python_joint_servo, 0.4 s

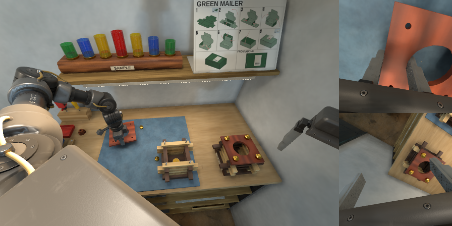R joints 146 20 -125 126 -49 36 -156, 404 -155 468, 0 0 -100, 19 98 0, 110. L joints 75 71 -118 100 -49 -11 73, 361 520 61, 0 -1 -100, 68 74 0, 37. Torso joints 926. Base. Head 32 46. Camera 119 44 763, 59 37 -72, 53 -85 0
right.servo_j([2.553, 0.342, -2.183, 2.197, -0.856, 0.620, -2.722])
right.gripper.move(0.110)
left.servo_j([1.317, 1.245, -2.056, 1.747, -0.862, -0.192, 1.276])
left.gripper.move(0.037)
torso.move(0.926)
base.move(0.000, 0.000, 0.000)
head.move(0.555, 0.800)

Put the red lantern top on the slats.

left.servo_j([1.471, 1.227, -1.987, 2.047, -1.123, -0.260, 1.547])
left.gripper.move(0.027)
